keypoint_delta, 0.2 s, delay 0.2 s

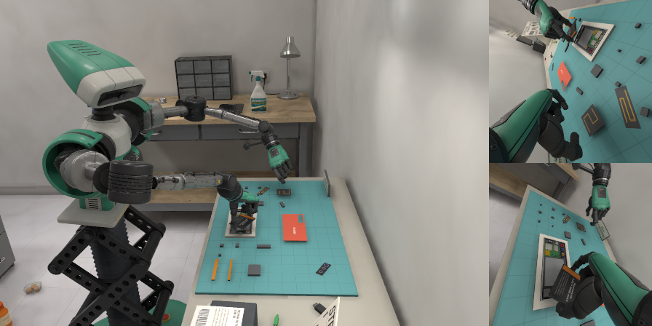R -35 695 1110, 1 100 -1, 57 1 82, 46, tips 15 5 124, 15 87 124, 7 45 62, -10 42 56, -22 42 51. L 131 683 1371, 44 90 -3, 7 0 100, 31, tips 16 -15 108, 16 -79 109, 6 -43 74, -10 -40 66, -21 -39 59. Base. Camera 752, -2 40 92, 100 4 0

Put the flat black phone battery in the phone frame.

R494507534529501506469500498t501512499i501489500m500500500r500500500l500500500 L500500500500500504500500495t499501500i500500500m500500500r500500501l500500500 B500500500
